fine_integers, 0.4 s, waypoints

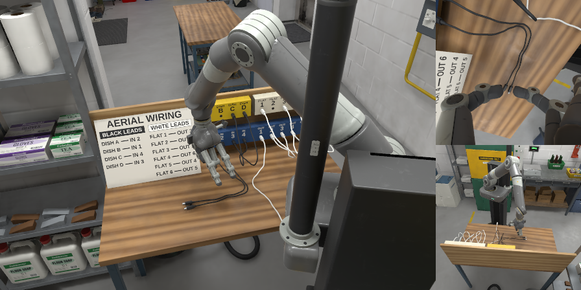R 350 476 164, -1 -2 -100, -70 -71 2, 17, tips 0 -21 158, 30 124 157, 0 19 160, -30 124 157. Base. Camera -557 218 944, 78 18 -59, 20 -98 -4
34980,47619,16411,28830,-11856,-63,1711,0,-2149,15796,3034,12355,15707,0,1892,15998,-3034,12447,15718,0,0,0

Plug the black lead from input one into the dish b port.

29695,52077,8357,28647,-11735,-300,1728,0,-2136,15800,3034,12403,15663,0,1848,16001,-3034,12440,15725,0,2,-1
